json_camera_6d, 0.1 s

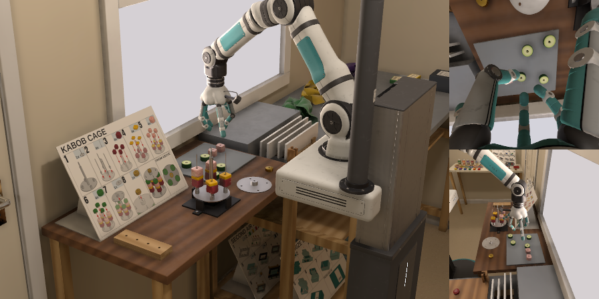R -29 -83 2389, 1 92 40, -99 -3 9, 36, tips 0 -26 146, 111 -36 131, 16 21 146, -15 21 146, -113 -37 129. Base. Camera 1918, 0 -91 -41
{"arm": {"position": [-0.029, -0.083, 2.389], "rotation": [-0.100, 0.401, -0.910, -0.995, -0.033, 0.095], "gripper": 0.036, "thumb": [0.000, -0.026, 0.146], "index": [0.111, -0.036, 0.131], "middle": [0.016, 0.021, 0.146], "ring": [-0.015, 0.021, 0.146], "little": [-0.113, -0.037, 0.129]}, "base": [0.000, 0.000, 0.000]}

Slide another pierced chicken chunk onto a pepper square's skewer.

{"arm": {"position": [-0.033, -0.084, 2.426], "rotation": [-0.256, 0.395, -0.882, -0.967, -0.103, 0.234], "gripper": 0.037, "thumb": [0.000, -0.026, 0.147], "index": [0.113, -0.037, 0.129], "middle": [0.016, 0.022, 0.146], "ring": [-0.015, 0.021, 0.146], "little": [-0.113, -0.037, 0.129]}, "base": [0.000, 0.000, 0.000]}
